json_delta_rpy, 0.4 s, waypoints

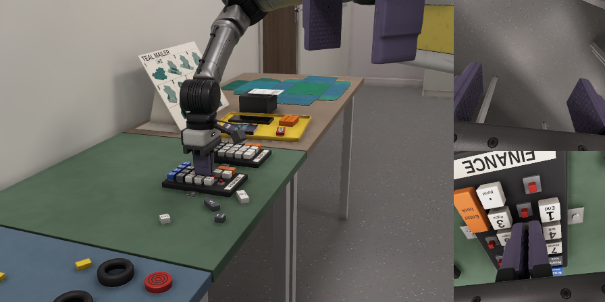R 348 -413 803, 0 0 -100, 72 70 0, 4. L 403 199 1154, 0 0 -100, 0 -100 0, 94. Camera 677 563 1207, -35 -88 -33, -92 38 -4

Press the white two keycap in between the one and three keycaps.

{"right": {"position": {"x": 18.6, "y": 18.7, "z": 18.5}, "rotation": {"roll": 0.1, "pitch": 0.3, "yaw": 6.5}, "grip": 0.28}, "left": {"position": {"x": -1.0, "y": 0.5, "z": 0.7}}}
